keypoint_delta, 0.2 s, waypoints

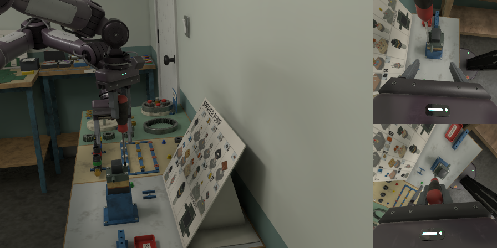R -184 349 1107, 0 100 0, -64 0 -77, 29. L -223 459 1184, 9 82 -57, -99 -1 -17, 78. Base. Camera 646, -1 33 94, 100 3 0

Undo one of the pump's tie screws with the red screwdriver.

R498504500476499480531499516 L500500500 B500500500
